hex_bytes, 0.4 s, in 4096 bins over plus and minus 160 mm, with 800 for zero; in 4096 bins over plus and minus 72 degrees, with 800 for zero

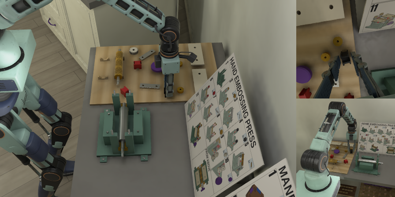R 44 995 910, 0 100 0, 13 0 -99, 34. Base. Camera 1046, -3 76 65, 100 3 0

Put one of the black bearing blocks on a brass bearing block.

7FF7FE804800800800EE2800800800
